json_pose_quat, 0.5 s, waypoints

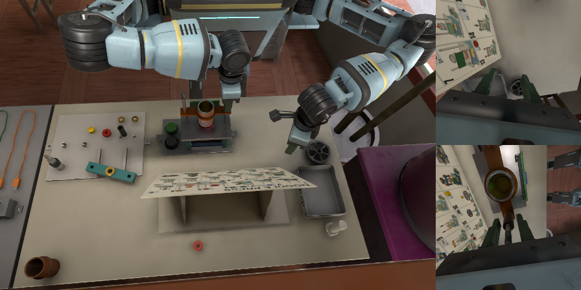R 341 -12 200, 0 0 -100, -100 -1 0, 35. L 459 183 143, 0 0 -100, -91 42 0, 54. Base. Camera 808 -98 866, -44 6 -90, 7 100 4
{"right": {"position": [0.341, -0.012, 0.200], "rotation": [0.001, -0.710, 0.704, 0.002], "gripper": 0.035}, "left": {"position": [0.459, 0.183, 0.143], "rotation": [0.000, 0.538, -0.843, 0.002], "gripper": 0.054}, "base": [0.000, 0.000, 0.000]}

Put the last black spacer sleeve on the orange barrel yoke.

{"right": {"position": [0.341, -0.015, 0.279]}}
